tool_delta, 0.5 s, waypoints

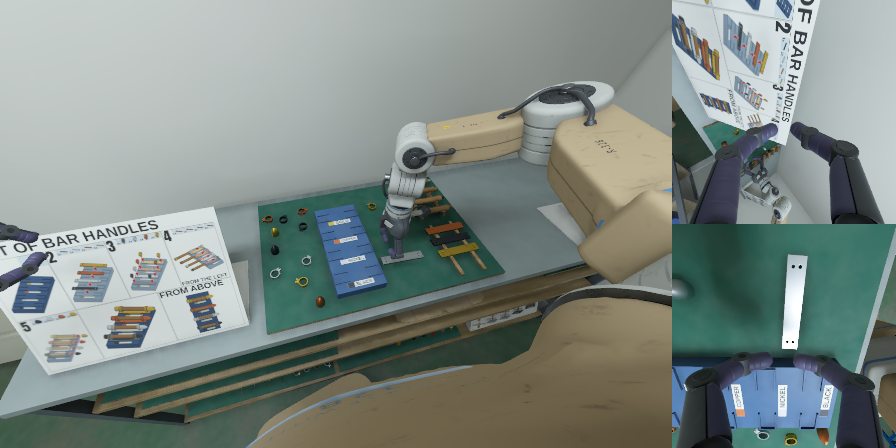R 145 551 394, 0 100 0, 22 0 -97, 21, tips 0 -20 131, 0 17 131. L -438 286 203, 22 67 71, -34 -64 70, 14, tips 0 16 146, 0 -15 147. Base. Head -26 49. Camera 1416, 0 75 66, 100 0 0

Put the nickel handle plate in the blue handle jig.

R550508534500499504508t500497499i500506500 L499500500500500500499t500500500i500500500 B500500500
